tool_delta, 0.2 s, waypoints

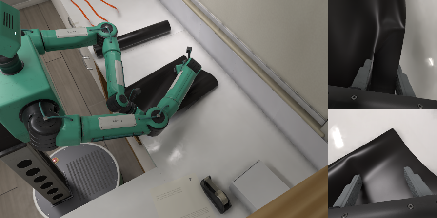R 93 1118 1060, -15 74 66, 97 0 22, 78. L -73 1107 710, 67 74 2, 51 -44 -74, 40. Camera 1134, -1 82 58, 100 1 0

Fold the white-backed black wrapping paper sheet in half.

R495500505500499500501 L499499503500499500501
